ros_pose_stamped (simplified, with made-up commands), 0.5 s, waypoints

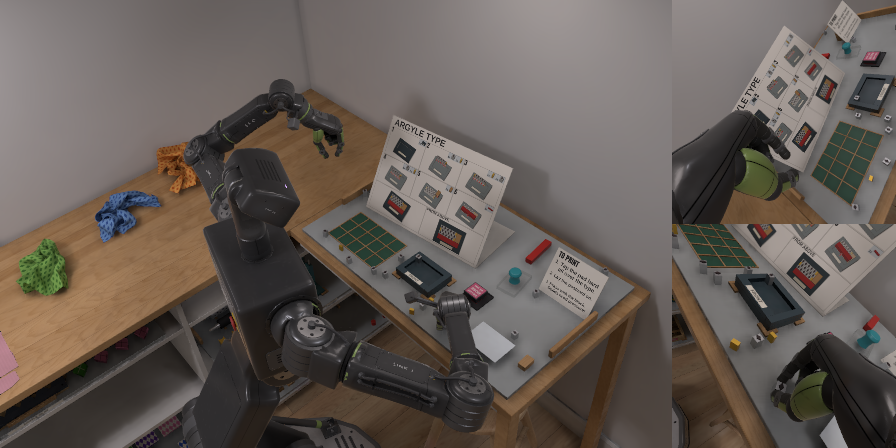R 424 -58 36, -15 13 -98, 66 75 0, 0, tips 15 36 124, 16 59 125, 6 44 69, -10 40 61, -21 39 56. L 342 398 317, 0 -1 -100, -96 27 -1, 6, tips 15 -32 125, 15 -62 126, 6 -43 74, -10 -40 65, -21 -39 59. Base. Camera -121 -1043 1438, 22 70 -67, 92 -39 -11
right_pose: {position: {x: 0.4244, y: -0.0579, z: 0.0362}, orientation: {x: -0.351, y: -0.931, z: -0.033, w: 0.093}}
right_gripper: {position: 0.0000}
right_thumb: {thumb_x: 0.0149, thumb_y: 0.0364, thumb_z: 0.1241}
right_index: {index_x: 0.0156, index_y: 0.0592, index_z: 0.1254}
right_middle: {middle_x: 0.0062, middle_y: 0.0437, middle_z: 0.0694}
right_ring: {ring_x: -0.0096, ring_y: 0.0402, ring_z: 0.0612}
right_little: {little_x: -0.0211, little_y: 0.0393, little_z: 0.0559}
left_pose: {position: {x: 0.3423, y: 0.3983, z: 0.3170}, orientation: {x: 0.605, y: -0.797, z: 0.005, w: 0.001}}
left_gripper: {position: 0.0057}
left_thumb: {thumb_x: 0.0150, thumb_y: -0.0318, thumb_z: 0.1247}
left_index: {index_x: 0.0154, index_y: -0.0620, index_z: 0.1258}
left_middle: {middle_x: 0.0064, middle_y: -0.0430, middle_z: 0.0736}
left_ring: {ring_x: -0.0103, ring_y: -0.0405, ring_z: 0.0655}
left_little: {little_x: -0.0212, little_y: -0.0390, little_z: 0.0594}
base: {forward: 0.0000, left: 0.0000, turn_left: 0.000}

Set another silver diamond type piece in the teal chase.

right_pose: {position: {x: 0.4303, y: -0.0341, z: 0.0734}, orientation: {x: -0.386, y: -0.917, z: -0.037, w: 0.092}}
right_thumb: {thumb_x: 0.0158, thumb_y: 0.0433, thumb_z: 0.1222}
right_index: {index_x: 0.0166, index_y: 0.0523, index_z: 0.1235}
right_middle: {middle_x: 0.0062, middle_y: 0.0437, middle_z: 0.0660}
right_ring: {ring_x: -0.0096, ring_y: 0.0412, ring_z: 0.0578}
right_little: {little_x: -0.0205, little_y: 0.0408, little_z: 0.0531}
left_gripper: {position: 0.0048}
left_thumb: {thumb_x: 0.0152, thumb_y: -0.0319, thumb_z: 0.1247}
left_index: {index_x: 0.0157, index_y: -0.0626, index_z: 0.1259}
left_middle: {middle_x: 0.0064, middle_y: -0.0431, middle_z: 0.0737}
left_ring: {ring_x: -0.0103, ring_y: -0.0405, ring_z: 0.0647}
left_little: {little_x: -0.0208, little_y: -0.0394, little_z: 0.0586}
